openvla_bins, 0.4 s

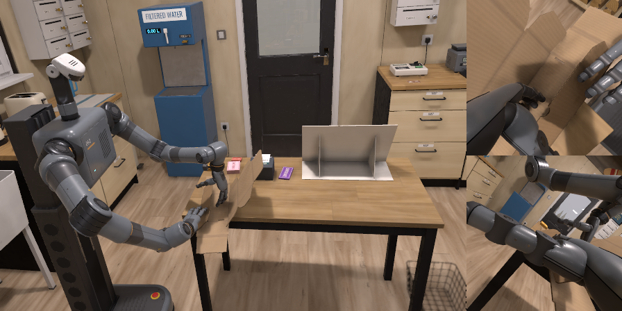R -161 315 1503, 18 62 76, 13 -78 61, 96, tips 124 2 33, 33 143 96, 6 152 101, -22 144 97. L -109 174 1630, -60 61 52, -75 -66 -10, 96, tips 17 13 122, 29 -107 123, 6 -107 124, -18 -107 121. Base. Camera 1725, -8 -89 -44

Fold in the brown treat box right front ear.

105 121 126 131 128 128 255 128 128 128 128 128 128 128 128 128 128 128 128 128 129 128 128 128 128 255 128 128 128 128 125 128 128 128 128 128 128 128 128 128 128
